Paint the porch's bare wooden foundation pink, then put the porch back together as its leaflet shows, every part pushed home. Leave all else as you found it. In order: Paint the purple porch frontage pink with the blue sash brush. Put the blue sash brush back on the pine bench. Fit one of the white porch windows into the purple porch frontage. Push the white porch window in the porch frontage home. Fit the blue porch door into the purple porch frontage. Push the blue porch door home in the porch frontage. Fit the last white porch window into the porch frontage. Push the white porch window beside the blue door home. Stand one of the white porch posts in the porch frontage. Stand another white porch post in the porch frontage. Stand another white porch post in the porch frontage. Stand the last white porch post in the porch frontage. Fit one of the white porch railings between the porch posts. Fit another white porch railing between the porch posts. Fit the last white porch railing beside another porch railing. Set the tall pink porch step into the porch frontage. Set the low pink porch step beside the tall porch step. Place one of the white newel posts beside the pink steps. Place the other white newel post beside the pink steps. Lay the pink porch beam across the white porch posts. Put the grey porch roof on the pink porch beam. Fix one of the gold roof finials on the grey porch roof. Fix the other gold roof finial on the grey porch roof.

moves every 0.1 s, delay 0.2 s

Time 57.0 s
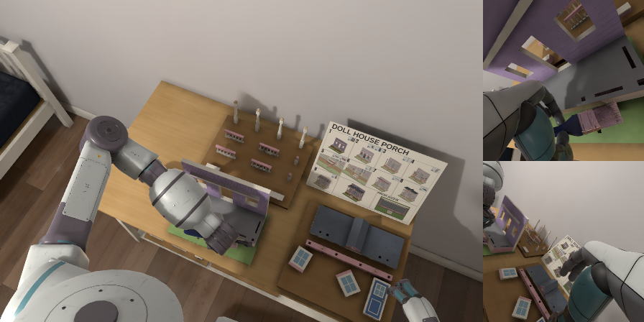C563 R602774276496596526486474595074t522511654i534605655m509605654e556806181 L464842346470593478511480403005t524461634i527428635m509444578e393740387

L473499512e471491499
L472500511e469495498
L472500512e465500496
L472500512e465500494
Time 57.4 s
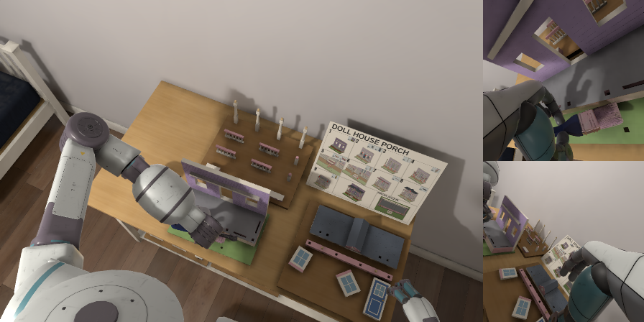C563 R602774276496596526486474595074t522511654i534605655m509605654e556806181 L453842350470593478511480403005t524461634i527428635m509444578e380736387

L473499512e467495494
L473499512e470491494
L472501511
L473500511
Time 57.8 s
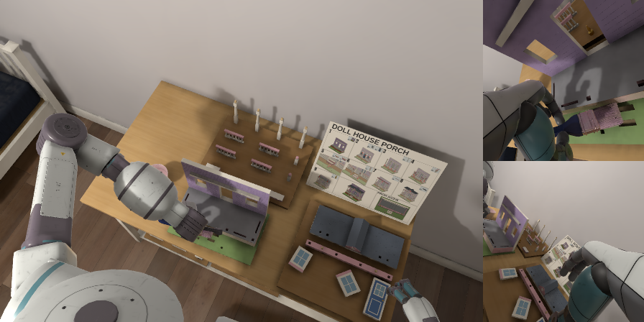C563 R602774276496596526486473595074t522511654i534605655m509605654e556806181 L441842355470593478511480403005t524461634i527428635m509444578e365735385

L473499512
L472500512e471490490
L472500511
L473499511e465499485
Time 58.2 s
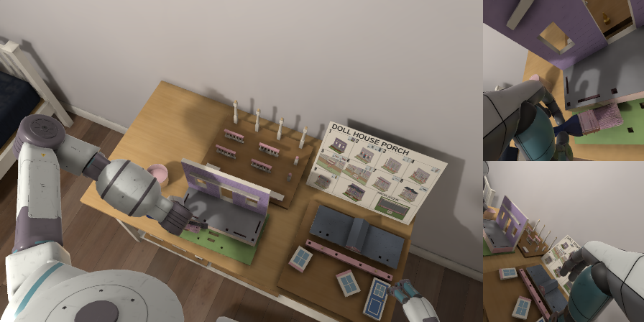C563 R602774276496596526486474595074t522511654i534605655m509605654e556806181 L428842360470593478511480403005t524461634i527428635m509444578e351731381

L473500511e461506481
L472500512e464502481
L472500512e466500480
L474500510e465506477
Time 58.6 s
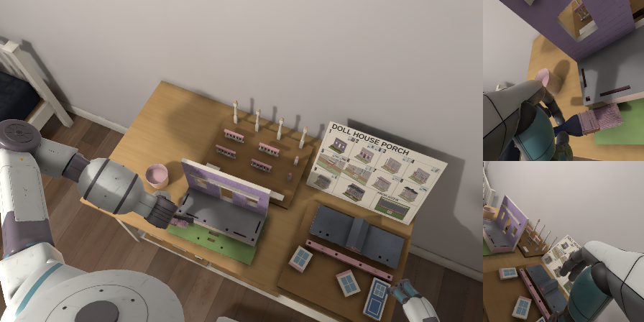C563 R602774276496596526486473595074t522511654i534605655m509605654e556806181 L416842365470593478511480403005t524461634i527428635m509444578e336731374

L477499503501499500500e470506479
L480498495
L485497489
L490497486
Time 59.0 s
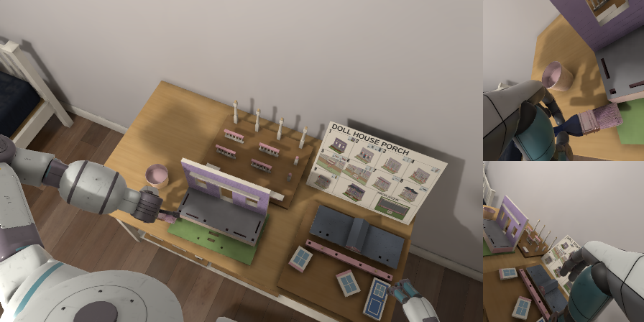C563 R602774276496596526486474595074t522511654i534605655m509605654e556806181 L406841367470593478511481403004t525461633i527428635m509444578e323732365

L495499490
hold
L500500500
hold
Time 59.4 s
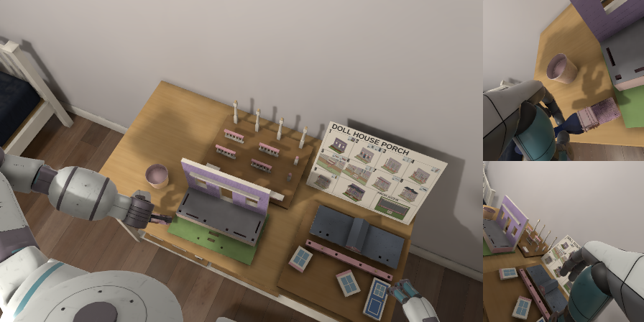C563 R602774276496596526486474595074t522511654i534605655m509605654e556806181 L403841363470593478511481402004t526461633i527428635m509444578e320732363

L500499501499501500500
L499498503497502500500
L498495510495504499500
L497490525492507496500
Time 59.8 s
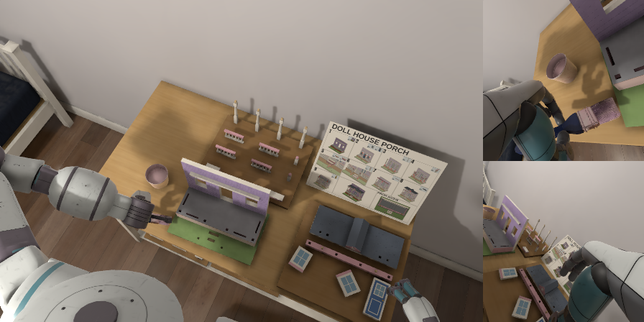C563 R602774276496596526486474595074t522511654i534605655m509605654e556806181 L403840363470593477510480403004t526461633i527428635m509444578e319732363

L496486540489508494500i501508496e480478485
L495485550489509493500e483478487
L496487555491510493500e487484490
L497489556493510492500e492490493
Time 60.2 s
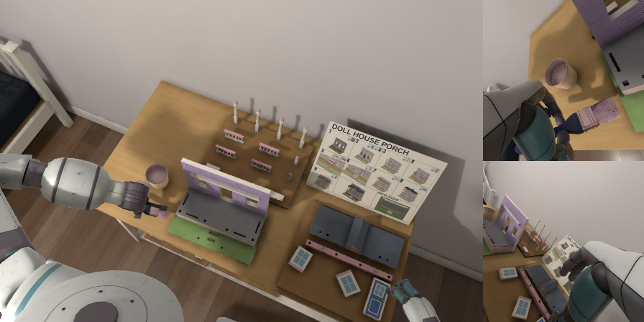C563 R602774276496596526486474595074t522511654i534605655m509605654e556806181 L402836375472591468499467406004t526461633i527428635m509444578e313724358

L499491557494510491500e497492498
L501496556496510490500e502496502
L503500556498510489500e506499505
L506503555500511488500e509502508
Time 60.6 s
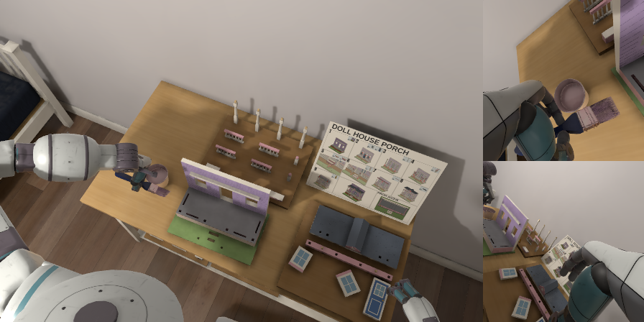C563 R602774276496596526486474595074t522511654i534605655m509605654e556806181 L402832401477590462478457412004t526461633i527428635m509444578e312721357

L509508554501512487500e511506510
L511513551504513487500e513511511
L513514551507513487500e515513512
L515519548508512488500
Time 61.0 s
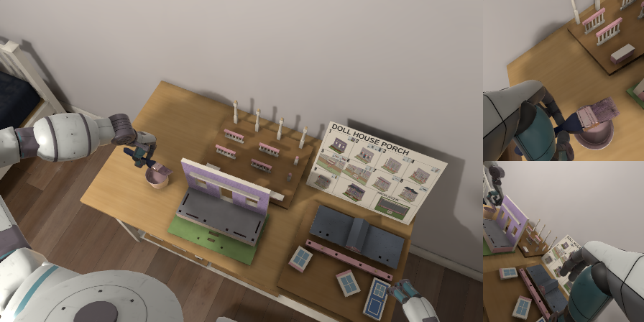C563 R602774276496596526486474595074t522511654i534605655m509605654e556806181 L406835425487593465456463418004t526461633i527428635m509444578e317723362

L516522546509512489500
L517522545511512489500
L516524544512512489500
L515525541511512491500
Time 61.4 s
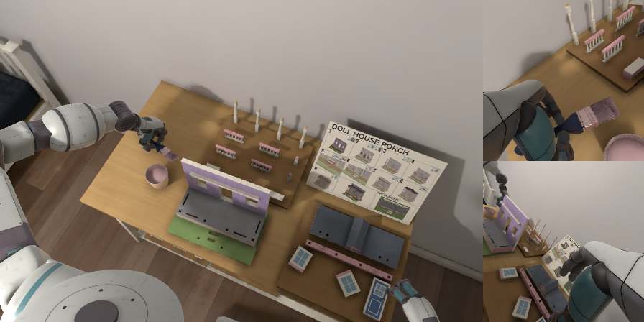C563 R602774276496596526486474595074t522511654i534605655m509605654e556806181 L413842443496597476438478424004t526461633i527428635m509444578e326732368

L513524538511510492500e523536506
L510520528509507494500
L506515517506505496500
L503510506
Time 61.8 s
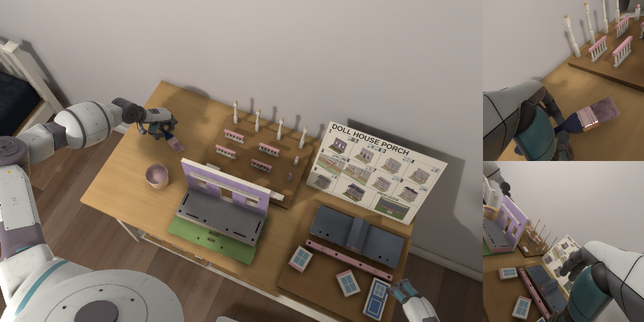C563 R602774277496596526486474595074t522511654i534605655m509605654e556806181 L420853462507599491424499434004t526461633i527428635m509444578e335746370

L501504501502500499500
hold
hold
hold
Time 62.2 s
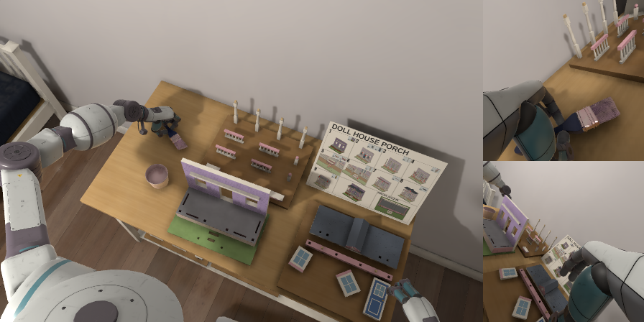C563 R602774276496596526486474595074t522511654i534605655m509605654e556806181 L420855464508599494423503436004t526461633i527428635m509444578e337750370

hold
L501507500499502501500
L501513500498503501500
L501515500
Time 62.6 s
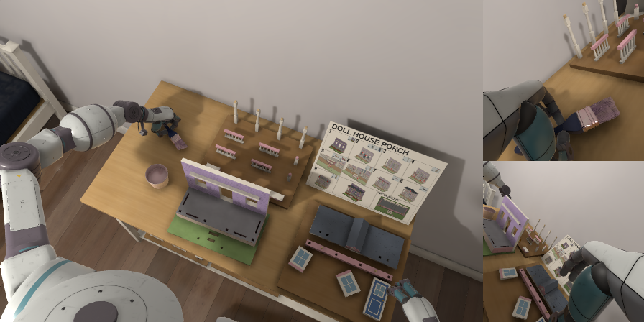C563 R602774276496596526486474595074t522511654i534605655m509605654e556806181 L421856464508599494423502437004t526461633i527428635m509444578e337750370

L500511501t500492496i501506497
L500506500t500497499i500502499
Lt500501500i500499500
hold
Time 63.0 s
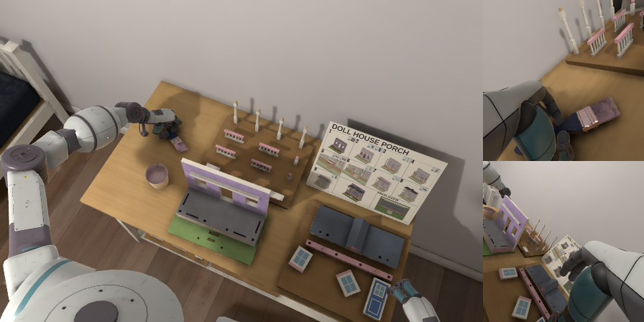C563 R602774277496596526486474595074t522511654i534605655m509605654e556806181 L421861464507599492422501438004t525461633i527427635m509444578e340754370

Lt500501500
Lt500501500i500499500
Lt501503500i500497500
Lt500507501i499491499m500501504
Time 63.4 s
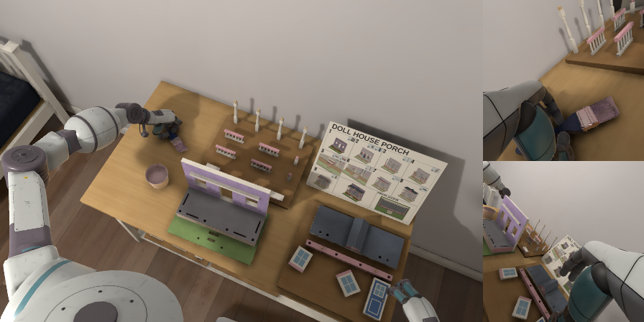C563 R602774276496596526486474595074t522511654i534605655m509605654e556806181 L421861464507599492422501438007t525463634i527426636m509444578e340754370

Lt499509501i498489499m500502509
Lt499505500i499492500m500502509
Lt499502499m500500508
Lt499499499m500500505
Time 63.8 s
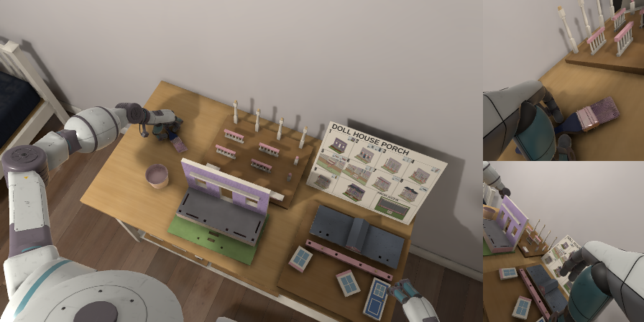C563 R602774276496596526486474595074t522511654i534605655m509605654e556806181 L421861464507599492422501438019t525470634i525416635m509446585e340754370

Lm500500504
Lt500499500
hold
hold
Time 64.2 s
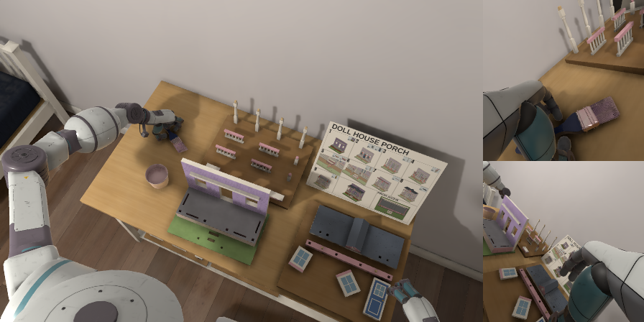C563 R602774276496596526486474595074t522511654i534605655m509605654e556806181 L421861464507599492422501438019t524470633i525414635m509446592e340754370

R502502502500504500500 L500492500
R506507505499507500500 L500484500500501500500
R512518511499512500500 L499476497501505498500e489489498
R518530517498516500500 L497474491501510497500e484492494
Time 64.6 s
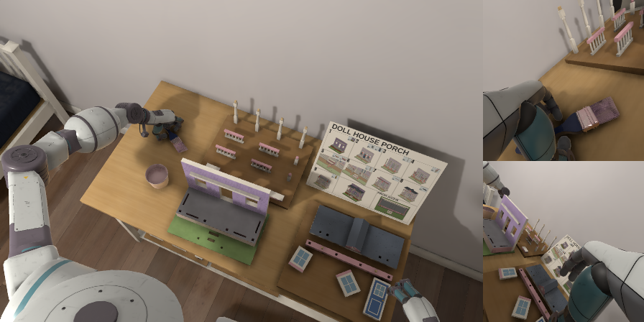C563 R603775277497597526490474596074t522511654i534605655m509605654e555807181 L421859464507599492422501438019t524470633i525414635m509446593e339752370

R520536520498518500500 L494468484502514496500e477492489
R518538520498519499500 L493462478502516495500e474491486
R512536518498519499500 L492459475502517495500e474490485
R506535515498519500500 L493462473502518495500e477492486
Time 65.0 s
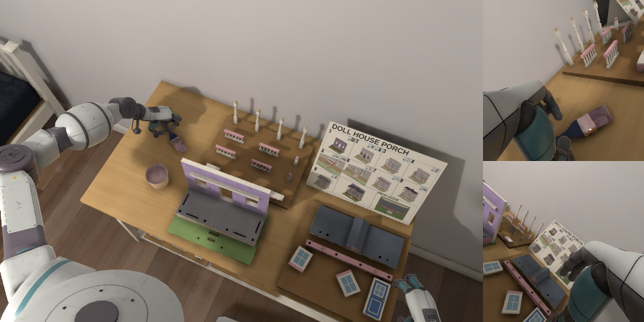C563 R611788284501597523512477597074t522511654i534605655m509605654e550811183 L419846459510599494413506451019t524470633i526414635m509446593e329748366

R500533513499520500500 L493466471502518495500e478493486
R495531513498520500500 L493468470501518495500e480493487
R490530512498519501500 L491471468501518496500e481493487
R485531512498519501500 L490474467501518496500e482494486
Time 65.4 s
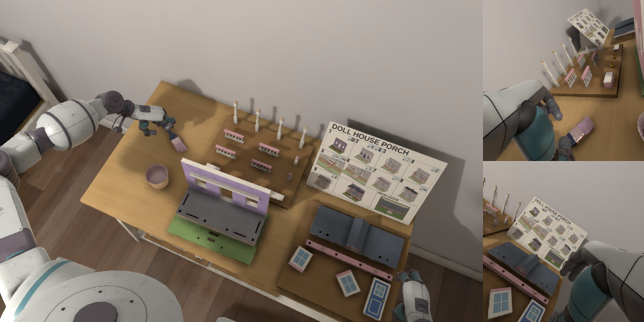C563 R613803290506598519540481590074t522511654i534605655m509605654e540819187 L416830447516599495404514475019t524470633i526414635m509446593e319744360

R481533511498520501500 L488478463501519496500e482494485
R478534511497519502500 L487482460501519496500e482494484
R476534512497519502500 L485487458501518496500e481494483
R476535513497519502500e464514516 L484490458501518496500e482494482
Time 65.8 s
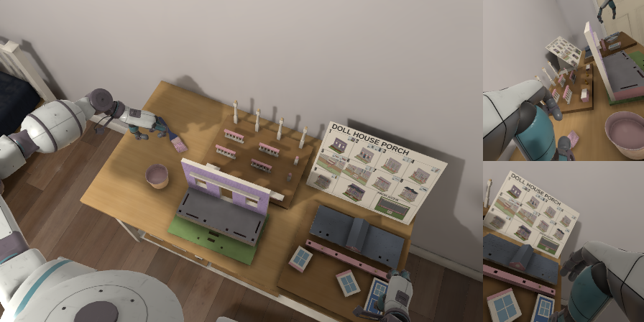C563 R607817295507599513564485575074t522511654i534605655m509605654e524827194 L412820432519598494402520502019t524470633i526414635m509446593e310741353

R476536512496519503500e477506503 L483496460501517496500e485496484
R478534511496519503500e490501496 L485499465501516497500e488497488
R482530509497518503500e497500498 L490503476500512498500
R487524508497516503500e500502504 L496504488499509499500
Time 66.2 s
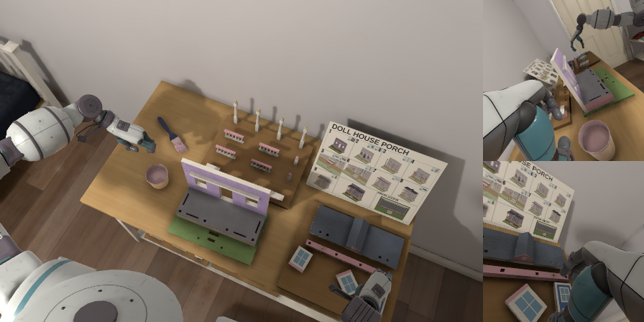C563 R597831300505600507583492555074t522511654i534605655m509605654e514831197 L405816415523597492407525527019t524470633i526414635m509446593e303739345

R493514507497512502500e500503510 L499501497
R497507504498508501500
R499502501
hold
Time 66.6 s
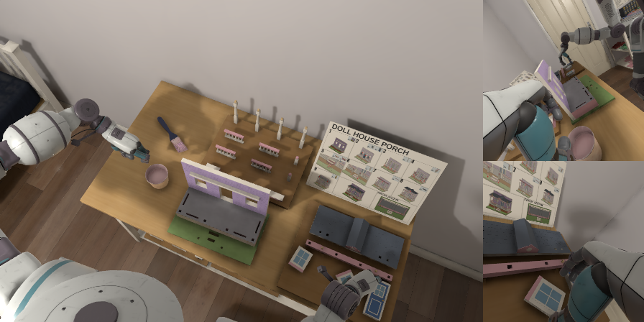C563 R592840303503600502593497536074t522511654i534605655m509605654e513832200 L403817410524597490411526537019t524470633i526414635m509446593e303739345

hold
hold
R500509501
R500517501t500501500i500499500m500498500
